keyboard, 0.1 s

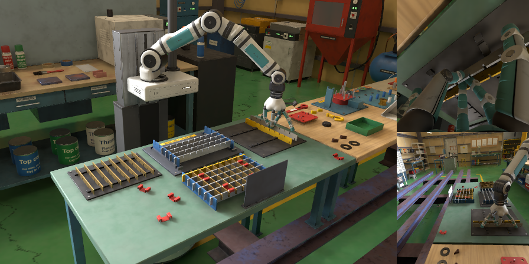R 394 666 1582, 0 100 0, -81 0 -59, 2, tips 0 -8 146, 101 -33 138, 6 7 148, -6 7 147, -100 -32 139. Base. Camera 703, 1 41 91, 100 -3 0

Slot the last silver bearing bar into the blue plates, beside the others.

> r9 x2 index -3 1 1 little 3 1 1
